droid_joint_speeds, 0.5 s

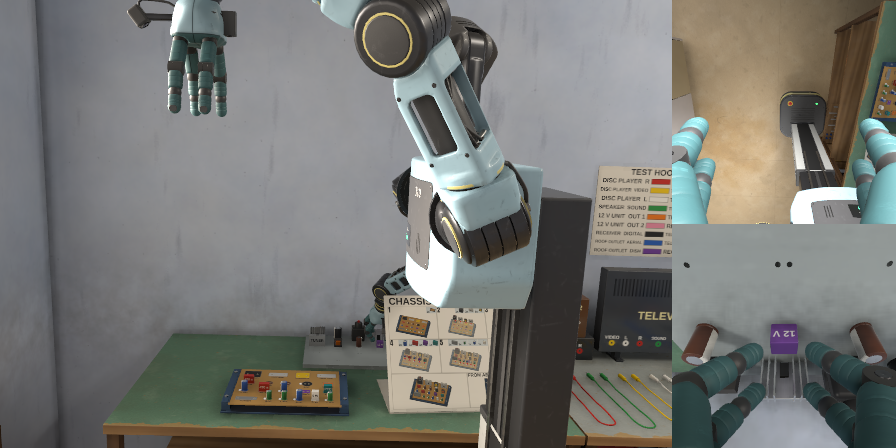R joints -40 37 36 59 33 -36 -35, 70 -756 53, -1 -51 -86, 100 -3 0, 31, tips 18 -23 131, 19 24 131, -19 24 131, -19 -24 131. L joints 155 14 -140 56 -28 110 -66, 460 180 730, 0 0 -100, 0 -100 0, 112, tips 19 66 131, 19 -66 131, -19 -66 131, -19 66 131. Torso joints 857. Base. Camera 308 956 702, -5 -98 -17, -100 4 3

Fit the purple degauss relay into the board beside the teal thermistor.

[0.06, 0.01, -0.04, -0.09, 0.01, 0.04, -0.03, 0.74, 0.000, 0.003, 0.001, 0.000, -0.005, 0.000, 0.000, -0.003, 0.000, 0.000, 0.004, 0.001, 0.00, 0.00, 0.00, 0.00, 0.00, 0.00, 0.00, 0.00, 0.000, 0.000, 0.000, 0.000, 0.000, 0.000, 0.000, 0.000, 0.000, 0.000, 0.000, 0.000, 0.000, 0.000, 0.000, 0.000]
